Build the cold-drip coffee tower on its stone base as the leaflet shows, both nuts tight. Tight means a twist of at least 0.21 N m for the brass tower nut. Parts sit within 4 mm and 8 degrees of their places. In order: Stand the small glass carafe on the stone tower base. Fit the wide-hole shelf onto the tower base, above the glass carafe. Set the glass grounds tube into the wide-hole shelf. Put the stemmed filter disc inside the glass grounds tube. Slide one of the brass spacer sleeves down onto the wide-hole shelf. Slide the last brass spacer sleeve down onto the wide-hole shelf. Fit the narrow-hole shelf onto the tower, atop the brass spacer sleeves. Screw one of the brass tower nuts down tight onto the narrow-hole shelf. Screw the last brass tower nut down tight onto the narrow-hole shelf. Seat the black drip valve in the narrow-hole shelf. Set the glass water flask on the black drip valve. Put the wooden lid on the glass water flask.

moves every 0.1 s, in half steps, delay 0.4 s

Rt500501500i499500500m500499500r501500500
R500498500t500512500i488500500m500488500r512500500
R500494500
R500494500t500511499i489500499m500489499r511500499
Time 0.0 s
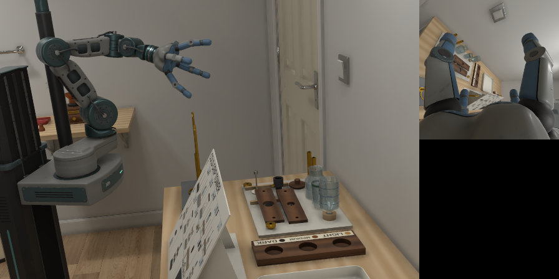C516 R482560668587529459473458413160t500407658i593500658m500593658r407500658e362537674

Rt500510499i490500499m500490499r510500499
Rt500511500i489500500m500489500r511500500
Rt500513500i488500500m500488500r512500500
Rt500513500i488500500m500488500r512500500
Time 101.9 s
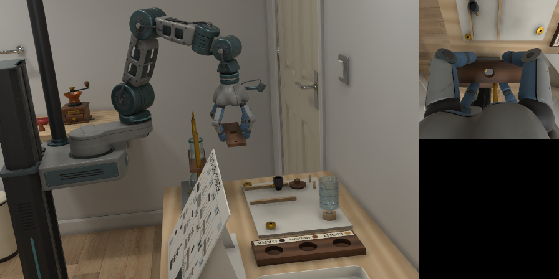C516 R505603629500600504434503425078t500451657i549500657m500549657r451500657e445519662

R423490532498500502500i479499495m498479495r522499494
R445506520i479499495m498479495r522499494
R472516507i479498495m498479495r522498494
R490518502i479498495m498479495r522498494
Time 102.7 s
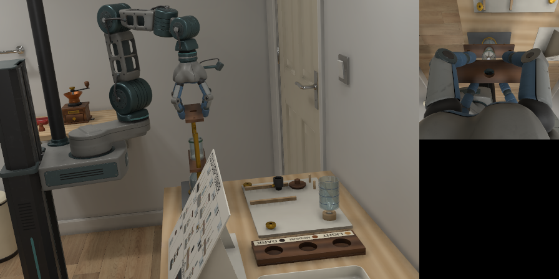C516 R476590642500600500434501425078t500451657i549500657m500549657r451500657e417515682

Ri479498495m498479495r522498494
R500500500i479498495m498479495r522498494
Ri479498495m498479495r522498494
Ri479498495m498479495r522498494
Ri479498495m498479495r522498494
R502500500i479498495m498479495r522498494
R502502500i479498495m498479495r522498494
R502502500i479498495m498479495r522498494
Ri479498495m498479495r522498494
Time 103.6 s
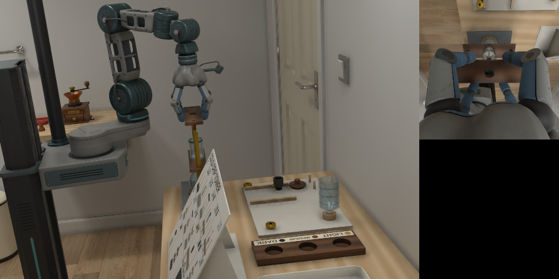C516 R476591642500600501434500425078t500451657i549500657m500549657r451500657e417515682

Ri479498495m498479495r522498494
R500500500i479498495m498479495r522498494
Ri479498495m498479495r522498494
Ri479498495m498479495r522498494
Ri479498495m498479495r522498494
Ri479498495m498479495r522498494
Ri479498495m498479495r522498494
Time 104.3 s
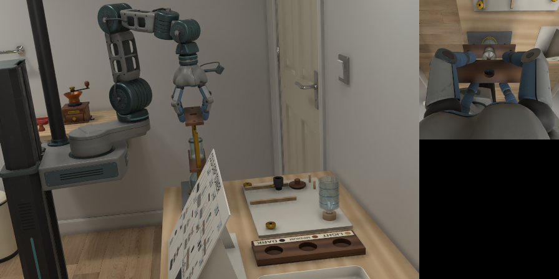C516 R476592642500600501434500425078t500451657i549500657m500549657r451500657e418515682

R500500500i479498495m497479495r522498494
R500504500i479498495m497479495r522498494
R500508500i479498495m497479495r522498494
R500512500i479498495m497479495r522498494
R500514500i479498495m497479495r522498494
R500516500i479497495m497479495r522498494
R500516500i479497495m497479495r522497494
R500516500i479497495m497479495r522497494
R500516500i480497495m497479495r522497494
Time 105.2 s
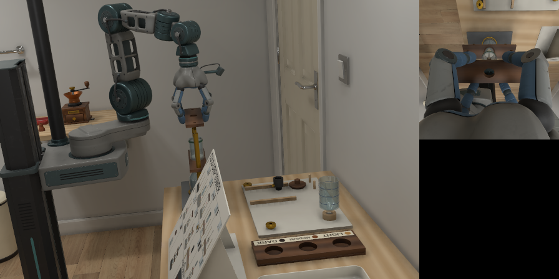C516 R476593642500600501434500425078t500451657i549500657m500549657r451500657e418515682

R500514500i480497495m497479495r523497494
R500510500i480497495m497479495r523497494
R500506500i480497495m497479495r522497494
Ri480497495m497479495r523497494
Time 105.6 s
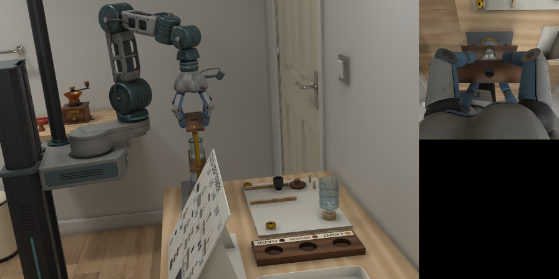C516 R476597642500600501434500425078t500451657i549500657m500549657r451500657e419515681

Ri480497495m497479495r523497494
Ri480497495m497479495r523497494
R500500500500500500500i480497495m497479495r522497494
Ri480497495m497479495r522497494
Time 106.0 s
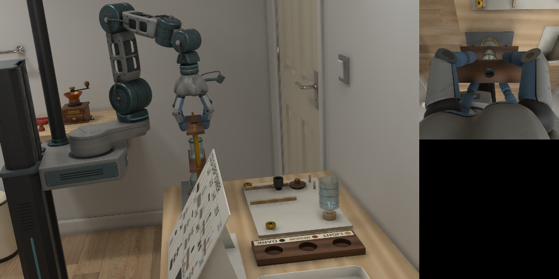C516 R476599642500600501434500425078t500451657i549500657m500549657r451500657e419515681

Ri480497495m497479495r523497494
Ri480497495m497479495r523497494
Ri480497495m497479495r523497494
Rt500507499i490499498m498489498r512499498
Rt500501500i499500500m500501500r499500500
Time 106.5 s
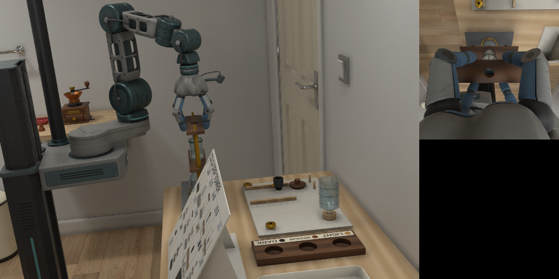C516 R476599643500600500434500425079t500451657i550500657m500549657r450500657e419515681

R500498498t500498500i502500500m500502500r498500500
Rt500496500i504500500m500504500r496500500
R500492500t500493500i507500500m500507500r493500500
R498482500t500492500i508500500m500508500r493500500
R498472500t500495500i505500500m500505500r495500500
R500464500i502500500r498500500
R502470500
R500484500t500501500i499500500r501500500
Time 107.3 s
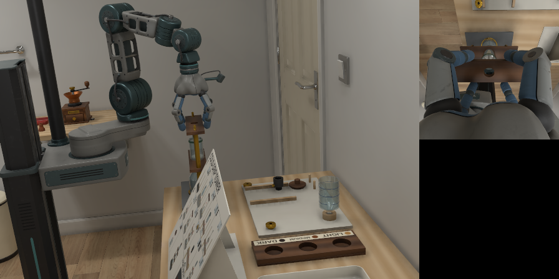C516 R476598642500600500434500425090t500445657i555500657m500554657r445500657e419515681

hold
hold
hold
hold
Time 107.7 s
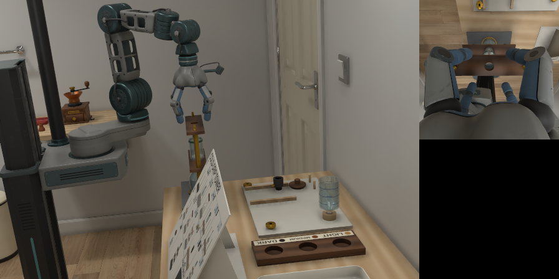C516 R476592642500600500434500425097t500442657i558500657m500558657r442500657e417515682

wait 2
R514492494500494500500t500512500i488500500m500488500r512500500
R530484485500488500500
R549482471498476496500t500512500i488500500m500488500r512500500
R559484462496464490500t500512500i488500500m500488500r512500500
R565488456493452482500t500512500i488500500m500488500r512500500
R569496452489446476500t500512500i488500500m500488500r512500500
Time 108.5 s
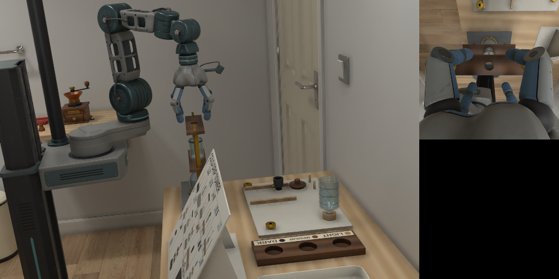C516 R477591642500600500435500424092t500445657i556500657m500556657r444500657e418515681

R566506448485446472500t500510500i488500500m500488500r512500500
R562514444479448467500t500505500i495500500m500495500r505500500
R556526442475448469500t500503500i495500500m500495500r505500500
R552536439471448473500t500502500i496500499m500496499r504500499
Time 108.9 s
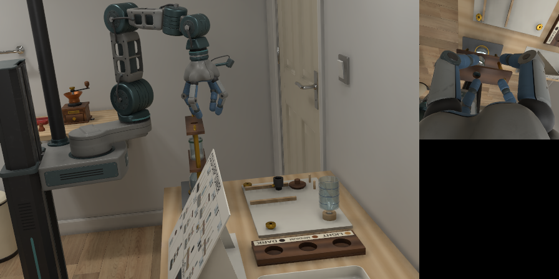C516 R489588635506600498456501410060t500462657i541500657m500541657r460500658e425515675

R550548435471448481500t500507497i489500496m500489496r511500496
R546558431468446489500t500502499i496500499m500496499r504500499
R542568431470446501500t500499501i501500501m500501501r499500501
R540574433474446513500
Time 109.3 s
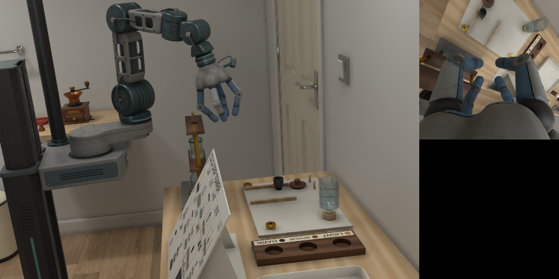C516 R502590623528596491492493401042t500470657i531500657m500531657r469500658e427515671

R538578433481448523500
R534582435487448530500
R530584439495448534500r499500500
R530584443499448536500
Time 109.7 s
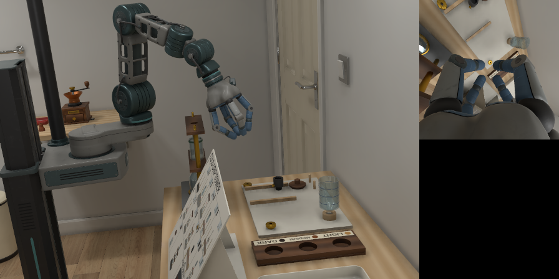C516 R513602609539591485529472408032t500474656i525500656m500525656r475500656e435516661

R530586445503448536500
R528588447505448532500
R526588447505448524500
R521586449506450516500
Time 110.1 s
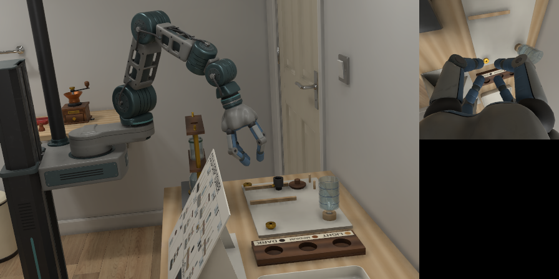C516 R520619596525596489566474430038t500472658i528500657m500528657r472500657e453523643

R519578459504462510500
R515566468500474504500
R509548480498486498500
R504532490
